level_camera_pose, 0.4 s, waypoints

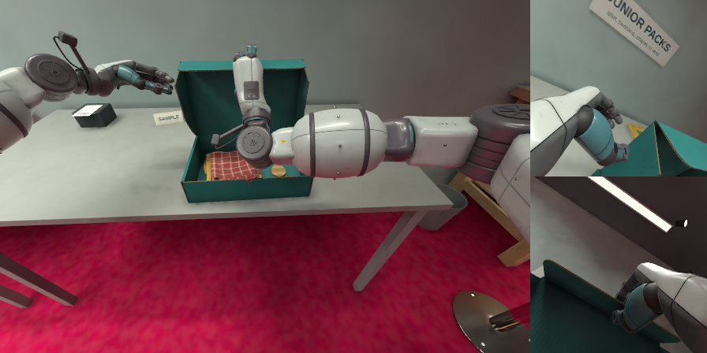R -52 157 614, -7 3 100, 1 -100 3, 5, tips 21 45 153, 30 71 154, 5 71 154. L -302 216 653, 88 41 23, 24 4 -97, 44, tips 22 -26 153, 30 -90 155, 6 -91 155. Base. Head -5 42. Camera 491, 0 67 74, 100 0 0
R487539404493503600501400503005t500500500i500500500m500500500 L425554413588541523524504403044t500500500i500500500m500500500 B500500500 E500500

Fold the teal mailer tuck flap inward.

R487543405494504600501400504002i500497499m501496498 L425554413588541523524503403044m500499500 E499499
